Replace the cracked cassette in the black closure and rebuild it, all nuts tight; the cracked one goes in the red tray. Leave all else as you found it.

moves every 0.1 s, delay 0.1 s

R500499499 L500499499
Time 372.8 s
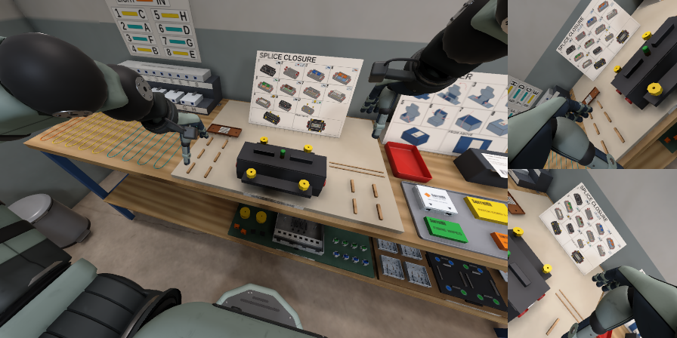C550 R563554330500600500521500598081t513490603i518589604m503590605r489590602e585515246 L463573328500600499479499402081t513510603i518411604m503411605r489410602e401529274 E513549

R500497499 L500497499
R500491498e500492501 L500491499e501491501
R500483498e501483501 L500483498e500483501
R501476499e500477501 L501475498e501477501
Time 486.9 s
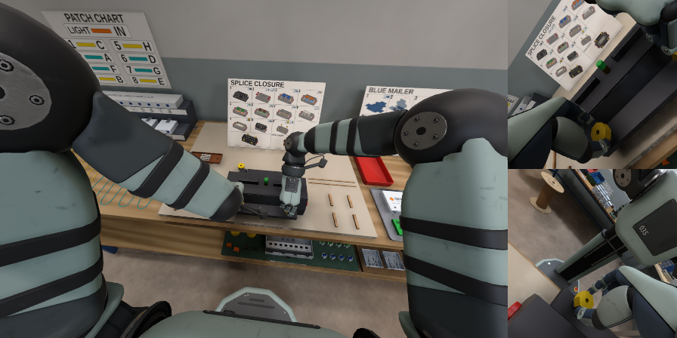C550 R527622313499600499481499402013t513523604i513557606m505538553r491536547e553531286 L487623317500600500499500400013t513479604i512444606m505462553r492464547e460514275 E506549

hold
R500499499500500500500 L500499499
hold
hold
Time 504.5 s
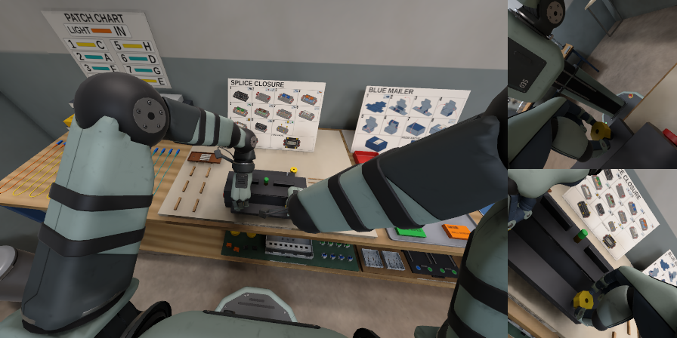C550 R527622312501600500515500599013t513522604i512558605m505537561r491534554e549513266 L487622317500600500501500600012t512478604i512443605m506464560r492466554e457530295 E506549

R500500499500459501500m500500497r500500498 L499499500500457500500r500500498
R500500499500457500500r500500498 L500498500500456500500m500500497r500500498e446506503
R500501499500455500500m500500497r500500498 L500499500500455500500
R500501499500453500500m500500497r500500498 L499499500500453499500t502486496m500500497r500500498
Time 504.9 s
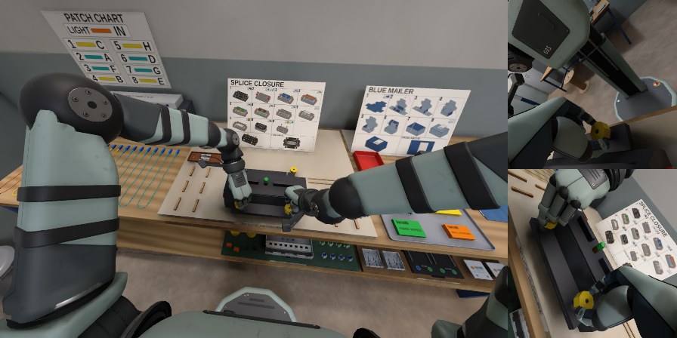C550 R527622313500600500465500594012t513523604i512558605m505537558r491534552e572517268 L487622317500600500451500587012t512478604i512443606m506464558r492466552e440532296 E506549

R500501499500451500500 L498498500500451499500
R499501499500449500500m500500498r500501498 L498498500500449500500m500500498r500500498
R499501499500448499500 L498499500500449500500
R500501499500448499500m500501498r500501498 L499499500501448500500i503516495m500499498r500499498
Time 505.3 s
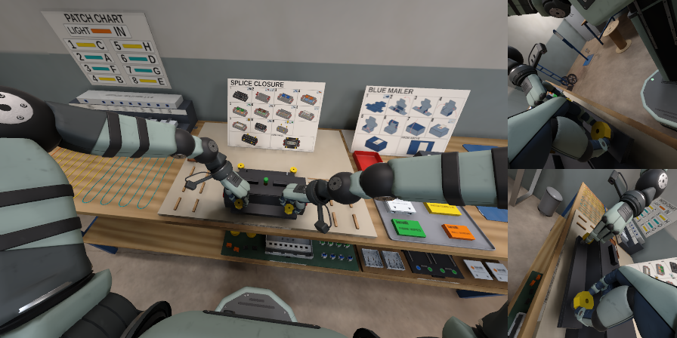C550 R527622313499600500409499542013t513522604i512557605m505537554r491534549e592529270 L487622317500600499404500526012t513478604i512443606m506464554r492466549e417532290 E506549

R500502499499448499500 L498498500501448500500
R500502499499448500500 L499498500500448500500e497490489
R500501499499449500500t500514496i502486496r500501499 L499499499500450499500
R499501499500451499500 L499498499501452499500r500499499
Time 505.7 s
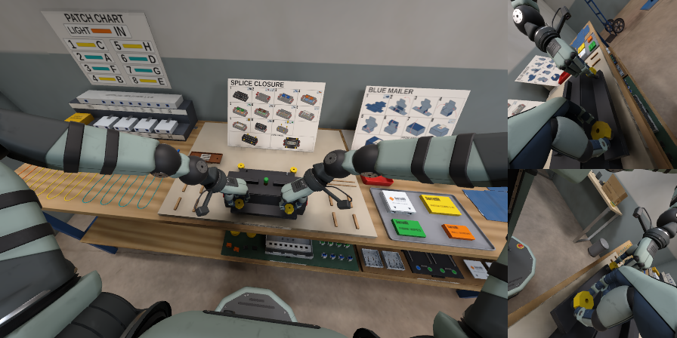C550 R527622313499600500402499479013t514522604i512557605m505538553r491535548e586531276 L487623317500600499407499462012t513478604i513443606m506463553r492465548e414530285 E506549

R499501498500453499500 L500498499501453500500
R500501498500455499500 L501498498500455500500
R500501499500457499500 L501499498500457499500
R499501499500460499500 L501499498500460499500
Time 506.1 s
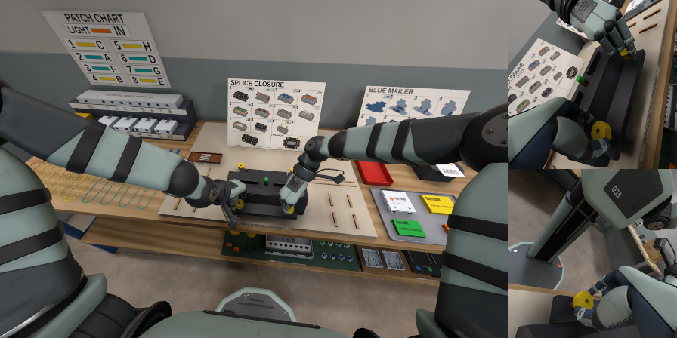C550 R527622313499600500437499422013t514522604i512557605m505538553r491536547e570531284 L486622317500600500451499413013t513478604i513443606m506463553r492464547e433519282 E506549

R499501498500465499500 L501499498500465500500
R499501499500478498500 L501499498500477500500
R499501499500491498500
hold
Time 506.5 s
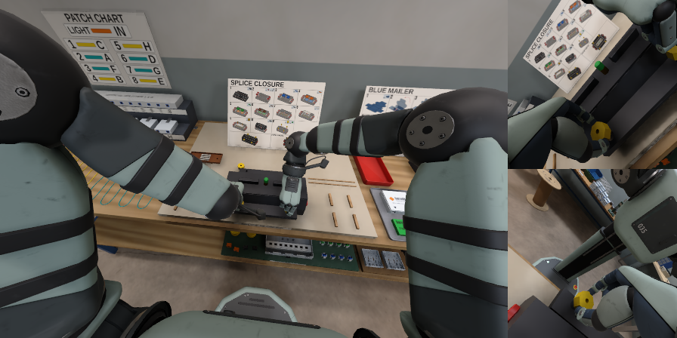C550 R527622313499600500481499402013t514522604i512557605m505538553r491536547e553531286 L486622317500600500499500400012t512478604i513443606m506463553r492464547e458514277 E506549

hold
R500499499500500500500
Rt499513497
R500500499
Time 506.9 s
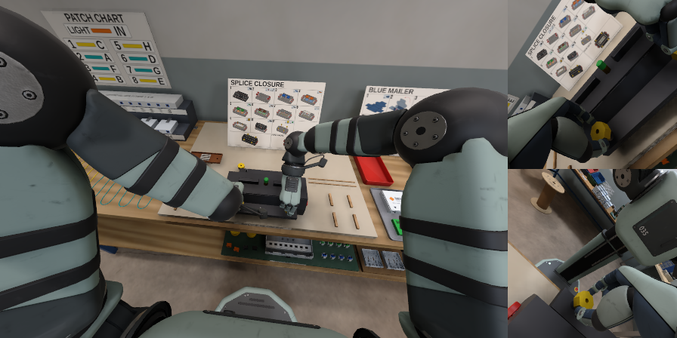C550 R527622313499600499482499402013t514522604i512557605m505538553r491536547e553531286 L487622317500600500499500400012t512478604i513443606m506463553r492464547e458514277 E506549

hold
R500499499500500500500 Lt504486496
hold
hold
hold
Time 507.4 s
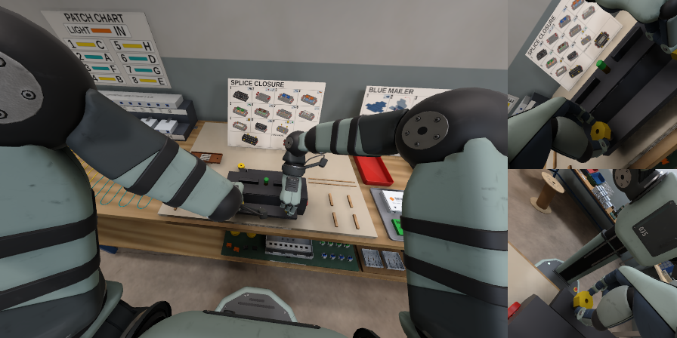C550 R527622313499600499482499402013t514522604i512557605m505538553r491536547e553531286 L487622317500600500499500400012t512478604i513443606m506463553r492464547e458514276 E506549

R500501499501500499500t499510497i502489497 Lt503489498i501512497
R500502499t500503499i501496499 Lt501496499i500504499
R500501499501501499500t500499500i500501500 Lt500501500i500499500
R500501499 L501499499500501500500
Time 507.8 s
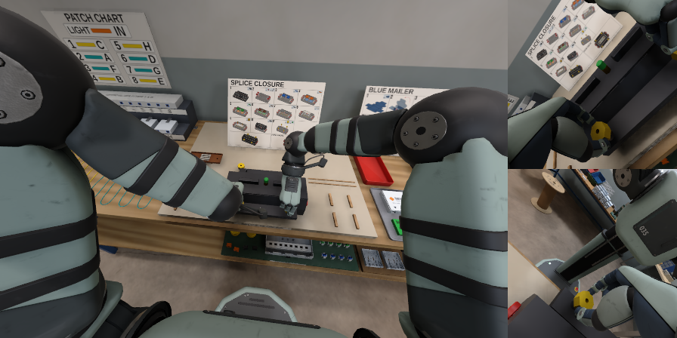C550 R527622313499600500481500402014t514521604i512558605m505538553r491536547e553531286 L487622317500600500499500400014t512478604i513442606m506463553r492464547e458514277 E506549

Rt500499500i500501500 Lt500501500i501500500
R500501499500501500500t500499500 L500499499500501500500t500501500
R500500499500503500500t500497500i500503500 L500499499500502500500t500503500i500498500
R500499498500507500500t500496500i500504500 L500499499500506500500t500504500i500496500
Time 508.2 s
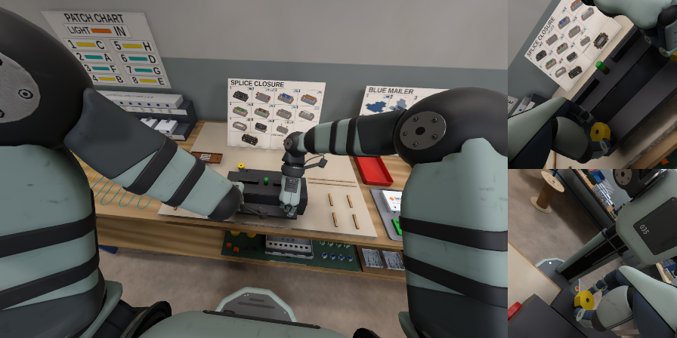C550 R527622313500600500480500402016t514520604i512560605m505538553r491536547e553531286 L487622317500600500497500400016t512480604i513441606m506463553r492464547e458514277 E506549

R500499498500520500500t500497500i500503500 L499500499500520500500
R500500499500534500500i500501500m500499504r500499504 L498500500500535500500m500501504r500501504
R500500500500542500500t499499500m500498506r500498505 L498499501500542500500i499500499m500502506
R499499499500543500500m500499506r500498506 L498499501501543500500m500501506r500501505
